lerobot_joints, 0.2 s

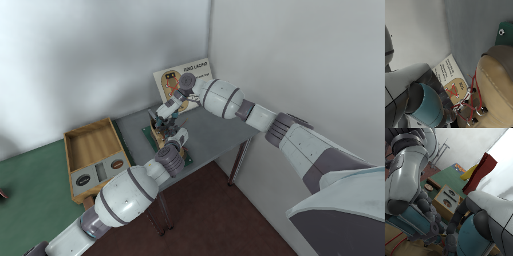R joints 61 38 -52 81 104 -76 -77, 695 -128 963, 5 22 -98, -22 95 20, 0, tips 24 47 133, 28 66 136, 9 56 78. L joints 45 18 -68 108 -22 -57 -12, 665 -140 959, 89 26 -36, -29 96 -2, 0, tips 21 -48 153, 25 -67 155, 9 -55 79. Torso joints 554. Base. Head -23 45. Camera 122 -32 1536, 64 -28 -71, -40 -92 0
{"right_j1.pos": 61.1, "right_j2.pos": 37.9, "right_j3.pos": -51.5, "right_j4.pos": 80.9, "right_j5.pos": 103.6, "right_j6.pos": -76.3, "right_j7.pos": -77.0, "right_grip.pos": 0, "right_thumb_x.pos": 24.0, "right_thumb_y.pos": 46.5, "right_thumb_z.pos": 133.4, "right_index_x.pos": 28.4, "right_index_y.pos": 66.4, "right_index_z.pos": 136.0, "right_middle_x.pos": 8.8, "right_middle_y.pos": 55.8, "right_middle_z.pos": 78.4, "left_j1.pos": 45.0, "left_j2.pos": 18.1, "left_j3.pos": -68.4, "left_j4.pos": 107.6, "left_j5.pos": -22.0, "left_j6.pos": -57.5, "left_j7.pos": -12.2, "left_grip.pos": 0, "left_thumb_x.pos": 21.1, "left_thumb_y.pos": -47.8, "left_thumb_z.pos": 153.1, "left_index_x.pos": 24.7, "left_index_y.pos": -67.3, "left_index_z.pos": 154.8, "left_middle_x.pos": 8.9, "left_middle_y.pos": -55.5, "left_middle_z.pos": 79.0, "t1.pos": 553.9, "forward.pos": 0.0, "left.pos": 0.0, "turn_left.pos": 0.0, "pan.pos": -23.3, "tilt.pos": 45.4}

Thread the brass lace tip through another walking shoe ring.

{"right_j1.pos": 61.6, "right_j2.pos": 37.3, "right_j3.pos": -51.6, "right_j4.pos": 80.7, "right_j5.pos": 103.4, "right_j6.pos": -76.4, "right_j7.pos": -76.5, "right_grip.pos": 4, "right_thumb_x.pos": 24.0, "right_thumb_y.pos": 38.5, "right_thumb_z.pos": 133.4, "right_index_x.pos": 26.5, "right_index_y.pos": 76.4, "right_index_z.pos": 135.9, "right_middle_x.pos": 8.8, "right_middle_y.pos": 53.8, "right_middle_z.pos": 87.4, "left_j1.pos": 44.8, "left_j2.pos": 18.7, "left_j3.pos": -68.0, "left_j4.pos": 108.0, "left_j5.pos": -21.8, "left_j6.pos": -57.1, "left_j7.pos": -11.9, "left_grip.pos": 0, "left_thumb_x.pos": 22.4, "left_thumb_y.pos": -57.1, "left_thumb_z.pos": 150.4, "left_index_x.pos": 26.2, "left_index_y.pos": -57.4, "left_index_z.pos": 151.3, "left_middle_x.pos": 8.9, "left_middle_y.pos": -55.7, "left_middle_z.pos": 78.8, "t1.pos": 554.0, "forward.pos": 0.1, "left.pos": 0.0, "turn_left.pos": 0.0, "pan.pos": -23.2, "tilt.pos": 45.5}
